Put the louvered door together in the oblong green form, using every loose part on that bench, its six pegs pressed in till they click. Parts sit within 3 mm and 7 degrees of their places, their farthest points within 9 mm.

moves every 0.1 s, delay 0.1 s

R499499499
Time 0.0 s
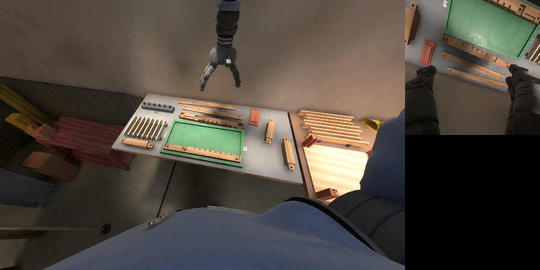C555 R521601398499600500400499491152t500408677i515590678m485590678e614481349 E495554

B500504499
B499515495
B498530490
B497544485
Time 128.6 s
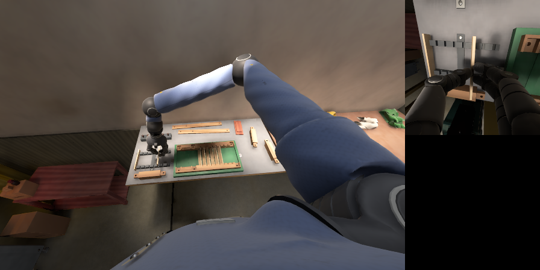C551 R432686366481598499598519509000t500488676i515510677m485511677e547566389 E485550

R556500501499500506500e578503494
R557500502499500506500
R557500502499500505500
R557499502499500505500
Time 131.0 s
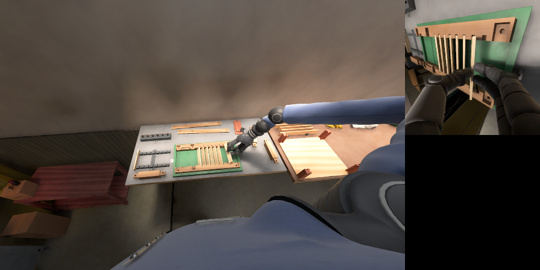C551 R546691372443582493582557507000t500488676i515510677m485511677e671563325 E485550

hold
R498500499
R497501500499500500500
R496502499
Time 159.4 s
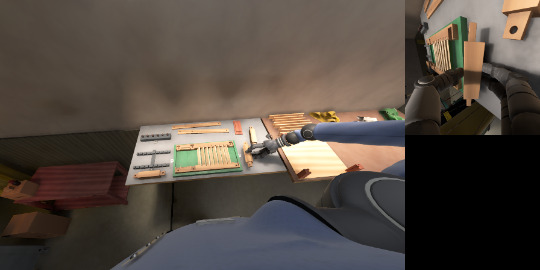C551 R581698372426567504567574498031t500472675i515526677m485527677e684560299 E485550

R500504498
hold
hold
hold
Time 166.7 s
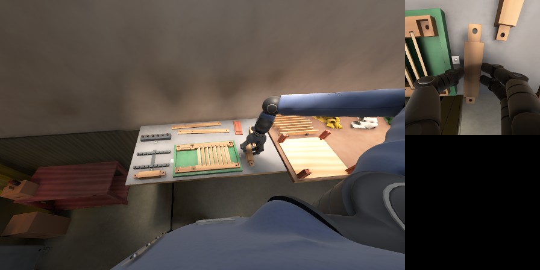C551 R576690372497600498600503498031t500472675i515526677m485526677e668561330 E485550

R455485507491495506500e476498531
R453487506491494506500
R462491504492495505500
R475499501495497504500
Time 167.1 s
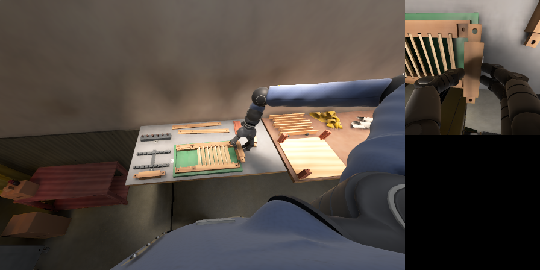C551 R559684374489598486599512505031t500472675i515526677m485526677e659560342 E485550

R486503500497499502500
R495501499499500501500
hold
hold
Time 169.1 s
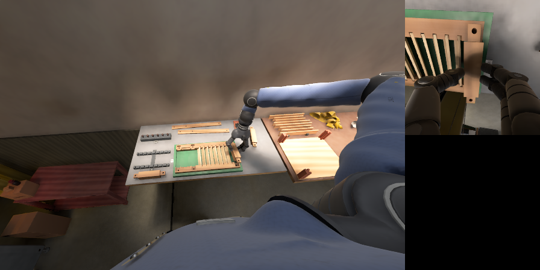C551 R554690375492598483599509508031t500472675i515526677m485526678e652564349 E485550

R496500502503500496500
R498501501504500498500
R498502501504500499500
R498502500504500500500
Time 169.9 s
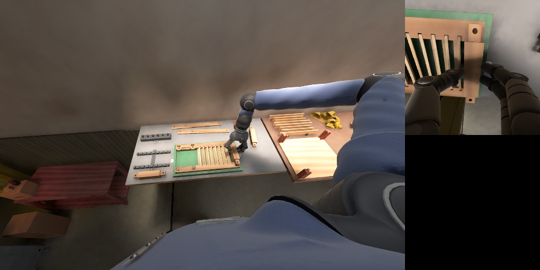C551 R553692375497600491600504509031t500472675i515526677m485526678e649565352 E485550

Re502497499
hold
hold
R498501499503500501500
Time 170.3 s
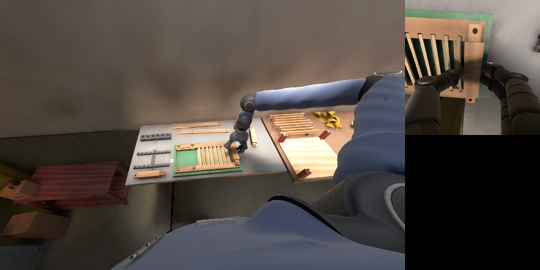C551 R553692374497600493600504509031t500472675i515526677m485526678e650564351 E485550

R498502498506500501500
R500502498505499501500
R501500499503499501500
R501499500
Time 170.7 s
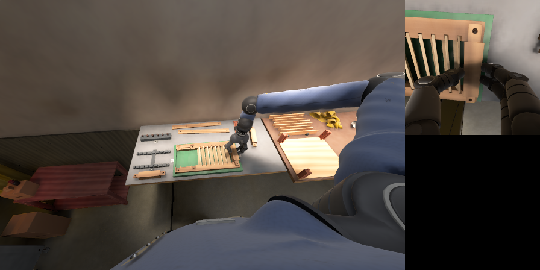C551 R553693374496600498599505509031t500472675i515526677m485526678e651564349 E485550

R501499500501500499500
R500500500502500496500
R498501499503500494500
R497501499504500494500
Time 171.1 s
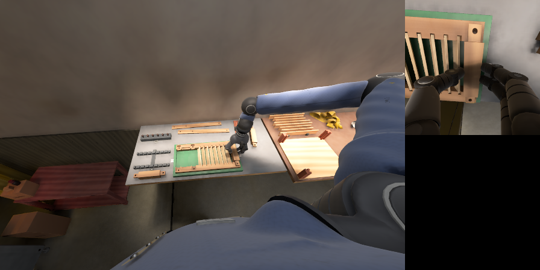C551 R554694374498600501600502509031t500472675i515526677m485526678e651565350 E485550

R496502499504500495500
R497502500503500498500
R498502500502500500500
hold
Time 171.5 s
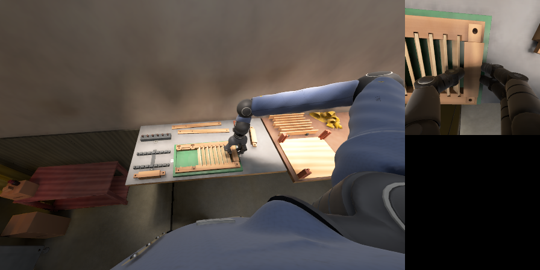C551 R553695373503600505600497509031t500472675i515526677m485526678e647566353 E485550

hold
hold
Rt500512496i500491497m500490497
Rt500499500i500499500m500499500
Rt500498500i500501500m500501500
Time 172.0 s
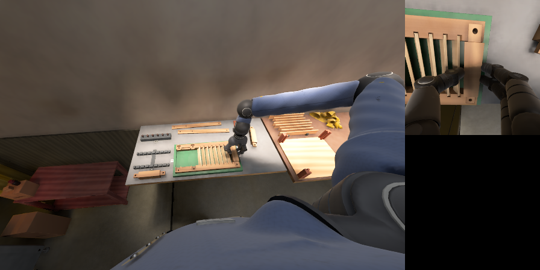C551 R553695373503600505600497509032t500472675i515527677m485527678e648566353 E485550

R499498501t500497500i500502500m500502500
R499489499t500497500i500503500m500503500
R500479499
R503479507500500498500t500499500i500503500m500503500
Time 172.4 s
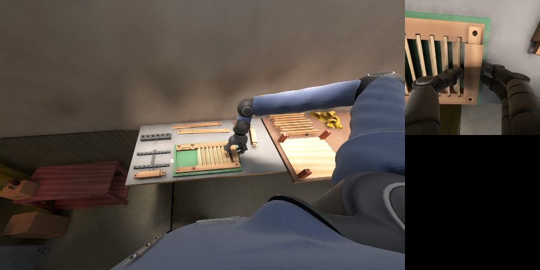C551 R553692373502600506600497509039t500468676i515530678m485530678e648565352 E485550

R507486516499500495500e494490507
R510494523498500494500t500499501m500502500e486482514
R512498527498501493500e483482516
R512500525498501493500t500499501i500501500e486490513
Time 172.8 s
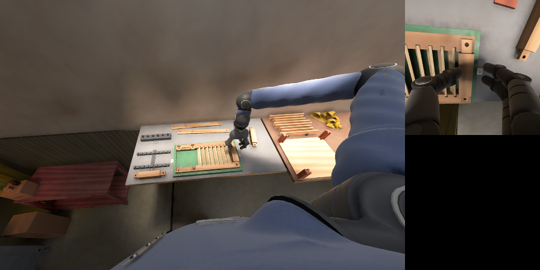C551 R557688381508600504599491509042t500467676i515532678m485532678e645560356 E485550

R510502519499500494500e488492511
R507506510e489491509
R502508504e493494506
R500510501t500499500
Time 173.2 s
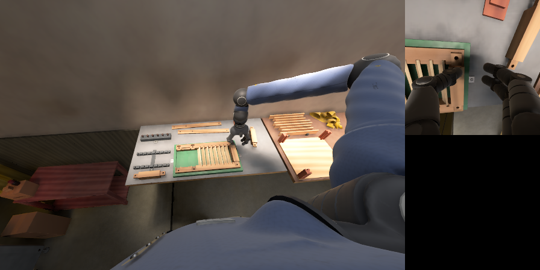C551 R561690388515599502598485509043t500467677i515533678m485532678e640555360 E485550

R500511501
R500509502
R501509503
Rt500497502
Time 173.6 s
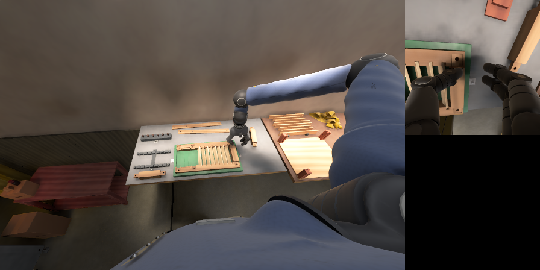C551 R561692390513599502599487510041t500468675i515533678m485532678e639555362 E485550

hold
Rt500495503
Rt500494503
R502506500t500490503i500503500m500503500
R502497500t500489503
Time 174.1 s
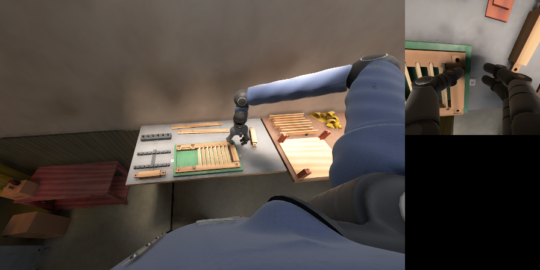C551 R561692391512599502599487510041t500469675i515533678m485532678e640555362 E485550

R503486501t500488503
R510479506500503499500t500491502
R520476512500504501500t500501500
R533484518500506503500t500505499e529493476
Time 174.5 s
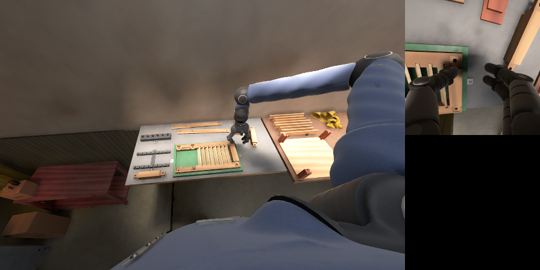C551 R563688391513599502599486508055t500458678i515535678m485535678e641553359 E485550

R542492525500506505500e531496472
R547497529500507506500t500503499e530499471
R548500530501507505500
R545503528501507505500
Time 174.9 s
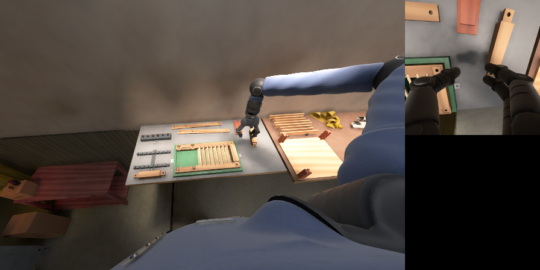C551 R579684402507600500600493500050t500462677i515535678m485535678e653551349 E485550

R538505525501506505500
R527510517501505504500
R514514508
R504510501501501500500
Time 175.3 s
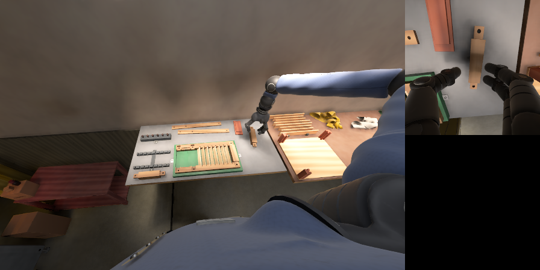C551 R595687412500600500600500491050t500463677i515535678m485535678e660553340 E485550

hold
hold
hold
R500507499
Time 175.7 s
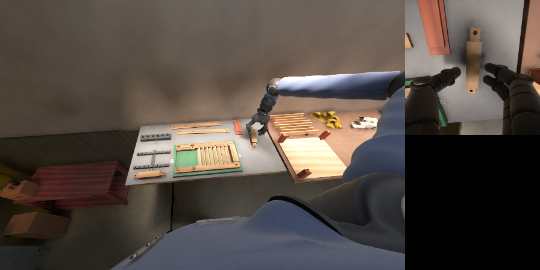C551 R596690413500600501599500490050t500463677i515535678m485535678e660554340 E485550

R500515499
R500517499e496505504
R499513499e497504503
R499510499e497504503
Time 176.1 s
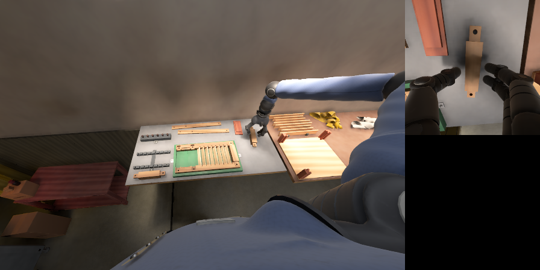C551 R597696413500600501599500490050t500463677i515535678m485535678e659556342 E485550

R499508499e497505503
R500504499e498503502
Re498502502
hold
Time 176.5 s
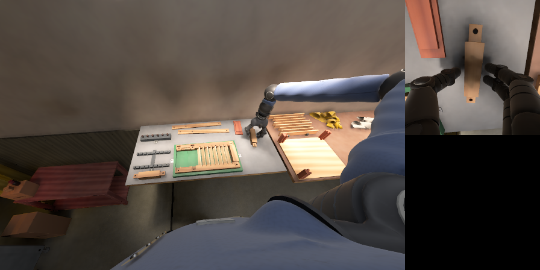C551 R597699413500600501599500490050t500463677i515535678m485535678e658557343 E485550

hold
Rt500504500i500496500m500496500
Rt500512500i500488500m500488500
Rt500512500m500488500
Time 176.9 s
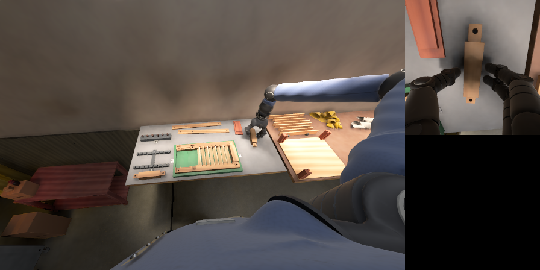C551 R597699413500600501599500490048t500464677i515535678m485535678e658557343 E485550

Rt500503499i500498499m500497499
Rt500510496i500493497m500493497
Rt500519493i500486496m500486495
R499496499t500524491i500482495m500482494
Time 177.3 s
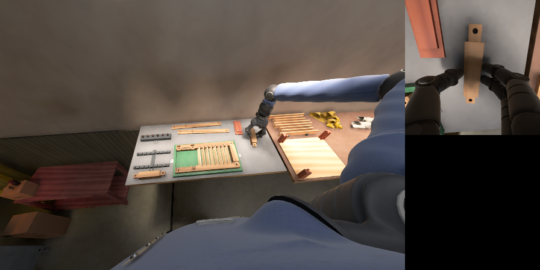C551 R597700413500600501599500490034t500471676i515528677m485528678e658557343 E485550

R499487498m500482494
R498476498t500524491i500481494m500480494
R493468496
R484467492499499499500
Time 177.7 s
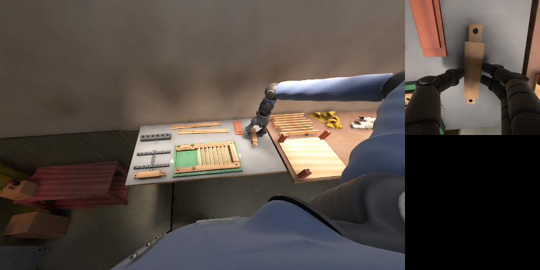C551 R596695413500600501599500490031t500473676i515527678m485527678e659555341 E485550

R469475487498498499500
R455485483497498498500e481495521
R448494479497498498500e475498528
R446496479497497498500e472499529
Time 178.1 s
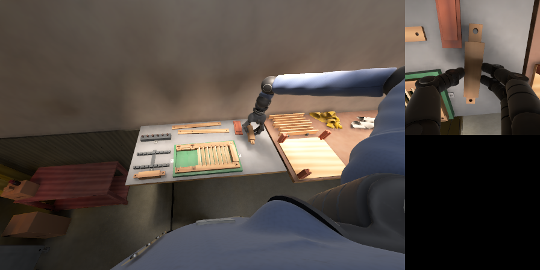C551 R585685409501600499600499492031t500473676i515527678m485527678e656552345 E485550

R447497478497497498500
R448497478497497498500
R448497478497497498500
R448497478e465502528
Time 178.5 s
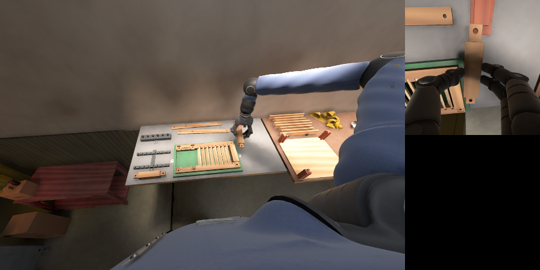C551 R564685400504600496600495496031t500473676i515527678m485527678e644552356 E485550

R447497479498498499500e462501528
R447496479497497498500e458502528
R447497478497497498500e455502528
R448497479497497498500e451491528
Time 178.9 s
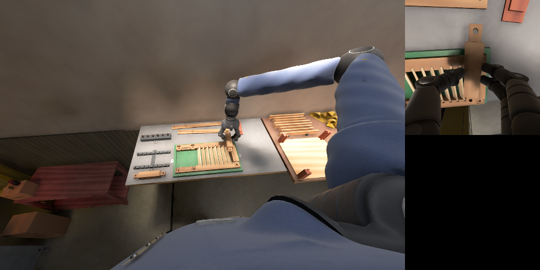C551 R542685391507599492600493500031t500473676i515527678m485527678e628553369 E485550

R448497479
R447496479498498498500
R448497478497497498500
R447497478497497498500
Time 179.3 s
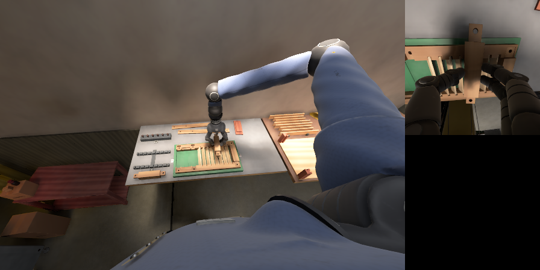C551 R521684383510599490599490503031t500473676i515527678m485527678e607551379 E485550

R448497478497498498500e438479519
R448497478498498499500e436479515
R449496480498497499500e443492510
R454500480498497499500e448498507
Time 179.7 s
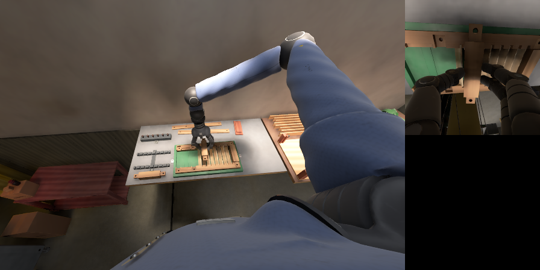C551 R499684374514598486599487508031t500473676i515527677m485527678e581547387 E485550

R466502486499498499500e456490505
R479503492e470492502
R491505495499500500500
hold
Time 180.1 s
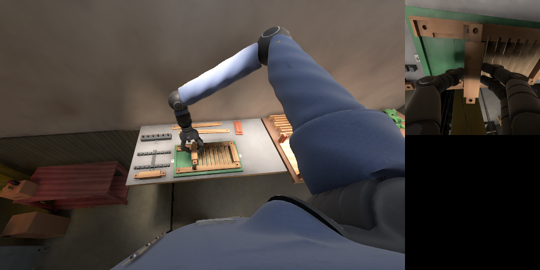C551 R485685368516598485598486511031t500473676i515527678m485527678e563544389 E485550

hold
hold
R498503498501499500500
R497507498501499499500
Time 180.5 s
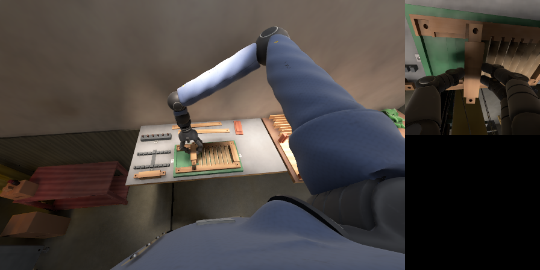C551 R484685368515598484598486511031t500473676i515527678m485527678e562545389 E485550

R498509498
R499507499
R500505499
R500503499
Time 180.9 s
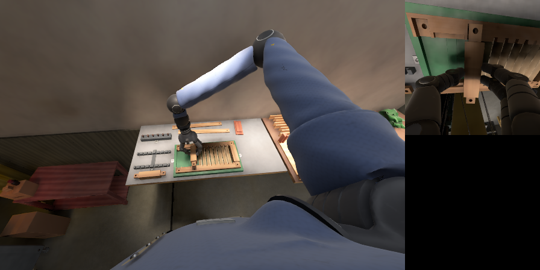C551 R484689368516597485598485512031t500473676i515527678m485527678e561547389 E485550

R498501498
R496499498
R494498499
R494499499
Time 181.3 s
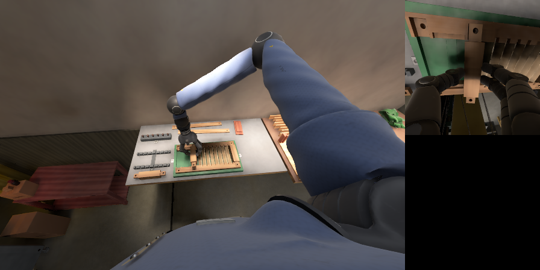C551 R483690368516598485598485512031t500473676i515527677m485527678e559548390 E485550

R496499499500500501500
R498499500500500503500
R501499502500500505500t500522492
R502499503501500506500
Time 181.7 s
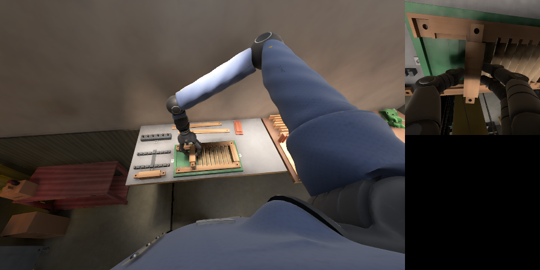C551 R483691368515598485598486511031t500473676i515527678m485527678e560549390 E485550

R502500503502500506500
R501501502502500504500
R500502502503500502500
R499502502504500501500
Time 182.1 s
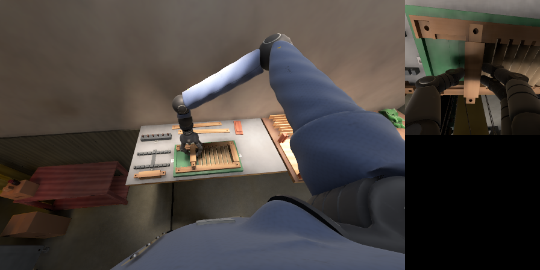C551 R483691369508599486599493510031t500473676i515527678m485527678e567549390 E485550

R500502501504500501500
R500502500504500501500
R501503500504500501500
R501502499504500500500
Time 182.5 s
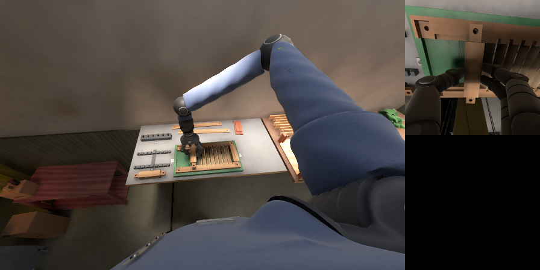C551 R484692368507599491599494510031t500473676i515527678m485527678e568550390 E485550

hold
R500500500501500500500
hold
hold
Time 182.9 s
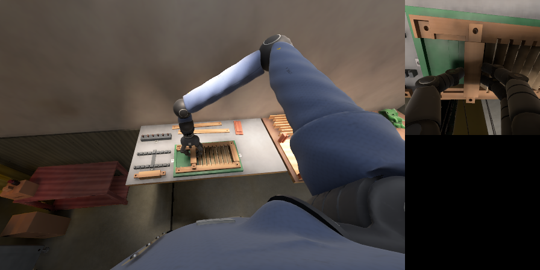C551 R484693367507600494599494510031t500473676i515527677m485527678e568550389 E485550

R500501499503500500500
R500503498505500501500i500483495m500482494
R499502498504500501500
R498500499
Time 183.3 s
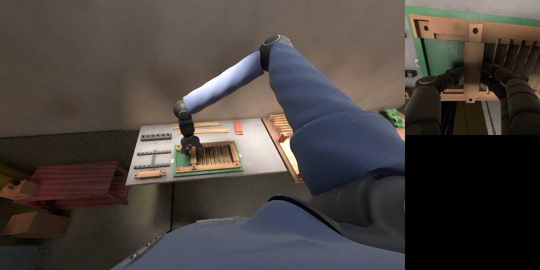C551 R484694367506600498599494510031t500473676i515527677m485527678e568551389 E485550

R497500499501500500500
R496500499501500501500
R498501499502500504500
R500501499502500506500
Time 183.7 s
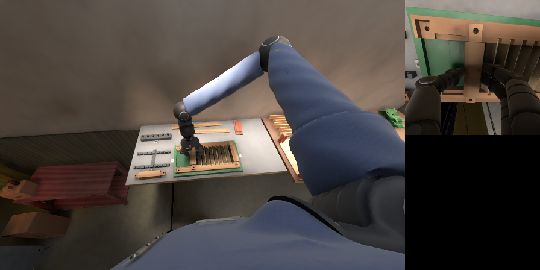C551 R483694367505600500599495509031t500473676i515527678m485527678e567551389 E485550

R501502499502500506500
R501503499503500505500t500520492i500481494
R500503499
R499502500502500501500
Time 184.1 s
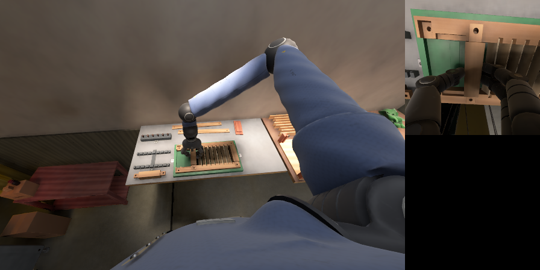C551 R484695367498600503600501509031t500474676i515527678m485527678e574553389 E485550

hold
Rt500522491m500481493
hold
hold
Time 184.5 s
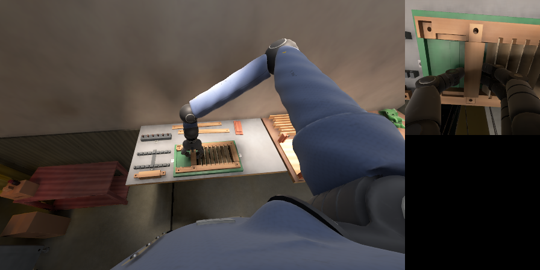C551 R484695367498600505600502509031t500473676i515527677m485527678e574553389 E485550

Rt500511496i500490497m500490497
Rt500500501i500500501m500500501
R499501500t500499500i500502500m500502500
R499499500t500498500i500503500m500503500
R499491499t500497500i500503500m500503500e503493500
R500481500t500497500i500503500m500503500e503485500
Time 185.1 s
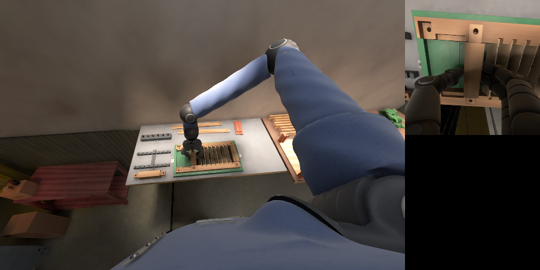C551 R484696367497600505600502509036t500471676i515529678m485529678e574553389 E485550

R502477503500500498500t500497500i500501500m500502500
R505481508499500496500i500501500
R508488517499500494500t500498500
R511496523499501492500
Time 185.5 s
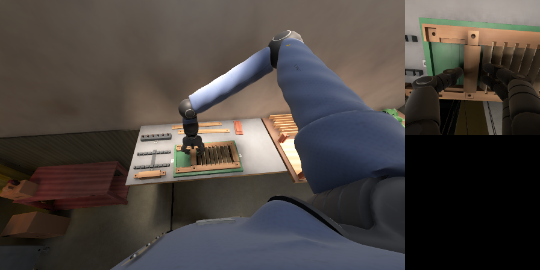C551 R485688369500600505600500509042t500467676i515532678m485532678e574546388 E485550

R512499526499501491500i500501500
R511500524498500491500
R508503517499500493500
R504506509
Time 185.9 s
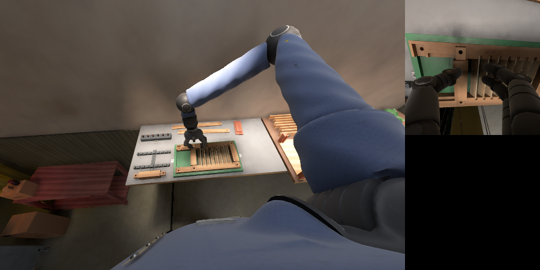C551 R491688379511599502599489509044t500466676i515532678m485532678e571543389 E485550

R502509503
R501510501
R501512501
R501512501t500498501
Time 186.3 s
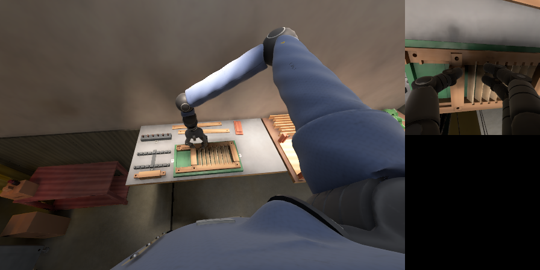C551 R492691382513599502599487509043t500467676i515533678m485532678e569545389 E485550

R501510502
R502509503
Rt500497502
R502508502t500496503
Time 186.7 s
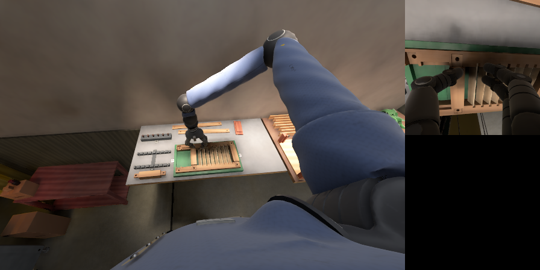C551 R492692384512599502599488509041t500468675i515533678m485532678e570547390 E485550

Rt500495503
hold
R502506500t500490503i500503500m500503500
R502498500t500489503
